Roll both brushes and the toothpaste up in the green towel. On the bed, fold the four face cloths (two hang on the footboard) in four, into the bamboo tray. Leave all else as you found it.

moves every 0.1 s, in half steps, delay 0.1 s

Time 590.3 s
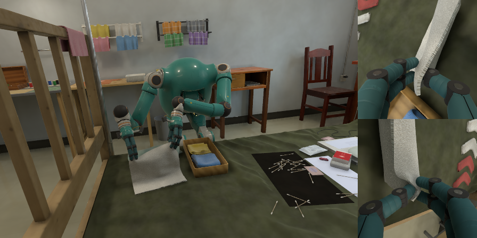C518 R441610461529578444532437429000t500489645i512506647m488504647e421606557 L484607481484576437440544567000t500507647i512494648m488493648e560585547

R484536531e499514535 L486536530
R484536531503500504500e501514536 L486536530
R486534528503500504500 L486534530500500498500
R486532526503500504500 L486532530
R487530524 L490528526
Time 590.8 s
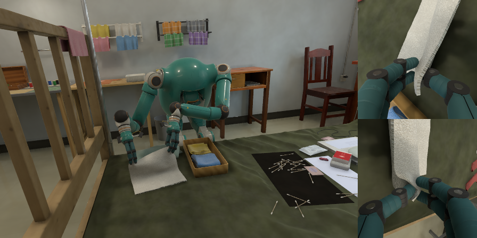C518 R437619469527580446534440428000t500489645i512506647m488504647e420609566 L480617490485576437441544568000t500507647i512494648m488493648e557590552

R491522520502500502500 L493522519502500500500
R494514513 L496514513
R497506505500500502500 L499508506
R498502500
L500500500
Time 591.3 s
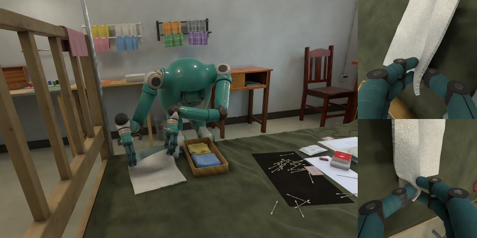C518 R435623473526581447535441427000t500489645i512506647m488504647e420610570 L479621493485577437441544568000t500507647i512494648m488493648e557592554

hold
hold
hold
R502496498502504502500 L503496493502504500500
R503492495504508501500 L508492487504510501500
R507490491508512503500 L513488476504518501500e531486479
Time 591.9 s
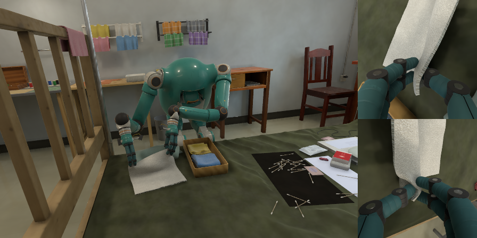C518 R435623473524582447534442426000t500489645i512506647m488504647e420610570 L479621493484577439443543569000t500507647i512494648m488493648e557592553

R506492487511516504500 L516490469507520503500e535482477
R510498482513512506500 L517496467509516505500
R510504482515504506500 L516504469508510503500
R509510480517500506500 L516512469507506503500
R509514478517500506500 L514518470507504503500
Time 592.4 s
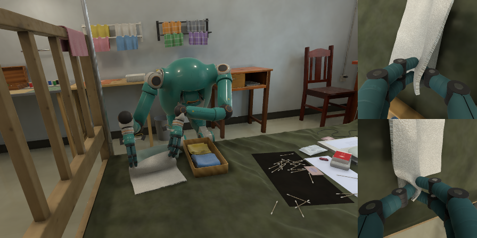C518 R437623469516588455529453417000t500489645i512506647m488504647e422608561 L482621486474580446451537579000t500507647i512494648m488493648e563588549

R513518476515500506500 L516522471508504503500
R512520474515500506500 L516524471508504503500
R510522474515500506500 L516526471508504503500
R510522474515500506500 L516524469507504503500
R511520476515500506500 L514522470507504503500
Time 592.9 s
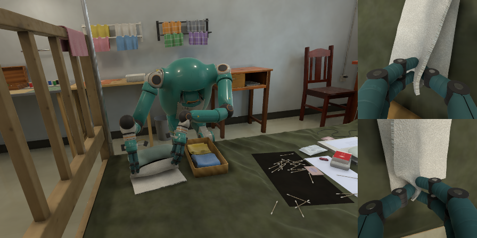C518 R440629463511594469531467411000t500489646i512505647m488504646e424604549 L486627478470584454453530583000t500507647i512494648m488493648e564587548

R513518476515500506500 L516522469509504505500
R512516474515498504500 L516520469509506505500
R510516474515498504500 L516518469508506503500
R511516476515500506500 L514518470508504503500
R511516476515500506500 L514518472507504503500
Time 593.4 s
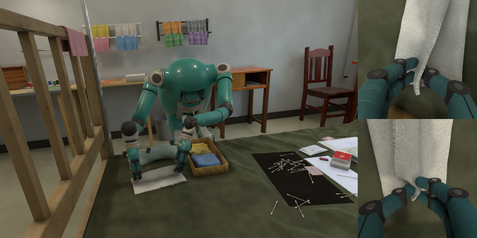C518 R443634456506599485533483407000t500488646i512505647m488504646e430597536 L490634470465586463457521588000t500507647i512494648m488493648e562583545

R511516476515500506500 L514516472507504503500
R511514478513500504500 L515514476507504503500
R508510485508500503500 L511510480504504501500
R504506489505500503500 L508506487502502502500
L505502491
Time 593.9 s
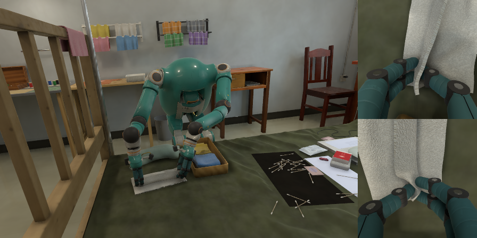C518 R445637451502600495533494406000t500488646i512505646m488504646e435591527 L492638465462587468460516590000t500507647i512494648m488493648e559579543

hold
R500502500 L502500498
hold
Rm500493497 Li500510496m500509496
R501500496t500504497i500499499m500501499 L503500495t500496497i500502498m500502498
R501500494t500490499i500514500m500516500 L505500493t500511499i500488499m500488499
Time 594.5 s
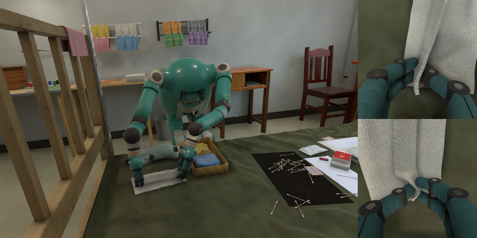C518 R446637451502600495533495406000t500488646i512505646m488504646e436591527 L492638464462587468459515590000t500508647i512494648m488493648e558578543

R501500492t500481500i500523500m500522500 L503500493t500521499i500479499m500480499
R501500494t500480500i500525500m500525500 L501498496t500523499i500477499m500479499
R503500493t500487500i500517500m500516500 L499498496t500518499i500485500m500486500
R503500493t500494500i500508500 L501498494t500512499m500494500
R503500493t500499500i500502500 L501498494i500498500
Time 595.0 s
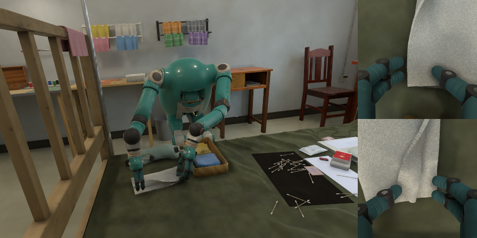C518 R446637449501600495533495406046t500468645i512531646m488530646e437590525 L493638462462587468459515590044t500532645i512471647m488471647e557577542

R503500493 L501498496
R503500493 L501500496t500501500
R503500493 L501500494t500499500
R503500493 Lt500498500
R503500493 L501500496t500497501
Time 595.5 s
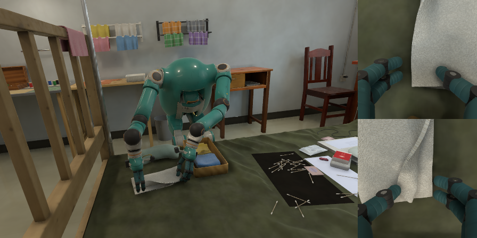C518 R447637447501600495533495406046t500468645i512531646m488531646e438588524 L494637461462587468459516590047t500535645i512471647m488471647e556576542

R503500493 L503500493t500496501
R503498493
R501500496 Lt500497500
hold
hold
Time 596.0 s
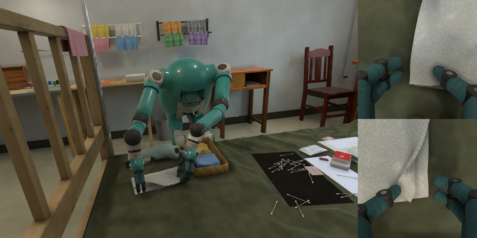C518 R447637446501600495533495406046t500468645i512531646m488531646e439587522 L494637460462587468459516590043t500531646i512471647m488471647e556575541

hold
R500498500 L502484500
R500496500 L504466499
R500492500 L508444501
R500490500 L513432504e541490488
R500490500 L521430507501502504500
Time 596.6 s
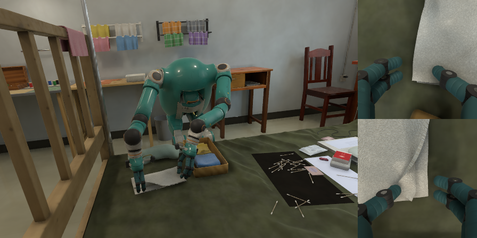C518 R447636446501600495533494406046t500468645i512531646m488531646e438587522 L495628460462587468459516590042t500530646i512471647m488471647e562574540

R498490500 L528438510499504508500
R498492500 L540444512499504510500
R500490500 L551448517499504510500
R500490502 L559450520498504512500
R500490502 L566454523498506512500
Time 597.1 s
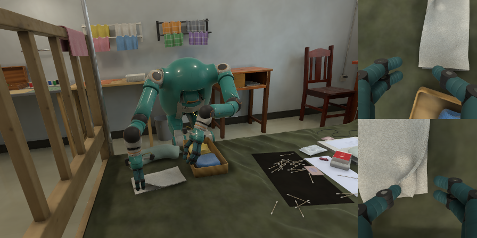C518 R447634446502600495533494406046t500468645i512531646m488531646e438587522 L504614464456584468461514591042t500530646i512471647m488471647e575576540

R498492502 L571458526499506510500
R500492500 L572460526499506510500
R500490500 L572464526498506512500e572506526
R500490502 L573466528498504512500
R500490502 L569470528499504510500
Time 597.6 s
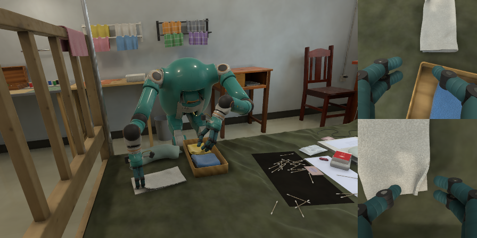C518 R447631446502600495533495406046t500468645i512531646m488531646e438586522 L523602471446578468464512592042t500530646i512471647m488471647e596580547

R500492502 L565474529499504508500
R500492502 L565474529499504508500
R501492504 L565476531499504510500
R501492504 L565476531499506510500
R501490504 L567478533499506510500
